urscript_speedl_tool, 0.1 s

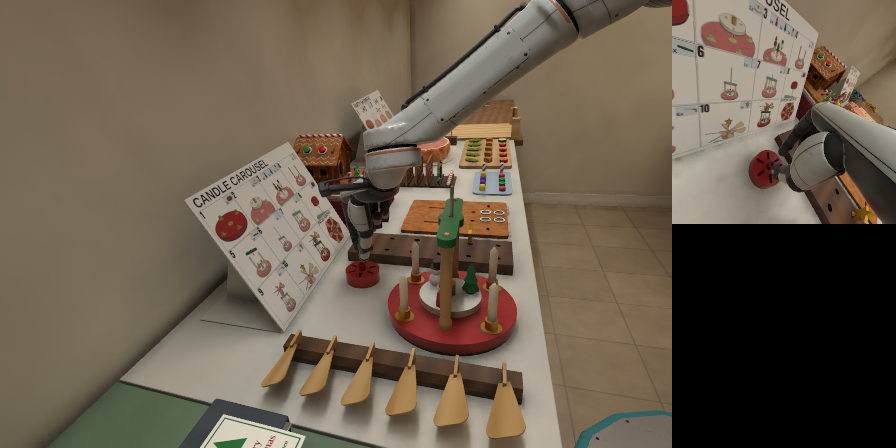R 14 405 769, -2 100 7, -25 -8 96, 6, tips 22 47 177, 22 86 178, 9 62 106, -14 57 94, -30 55 85. Base. Camera 485, -4 41 91, 100 10 0

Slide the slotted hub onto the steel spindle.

speedl(in_tool([0.003, -0.009, 0.082, 0.00, 0.00, 0.00]), a=5)
rq_move(231)
set_thumb([0.000, 0.000, 0.000])
set_index([0.000, 0.000, 0.000])
set_middle([0.000, 0.000, 0.000])
set_ring([0.000, 0.000, 0.000])
set_little([0.000, 0.000, 0.000])
set_base([0.000, 0.000, 0.00])
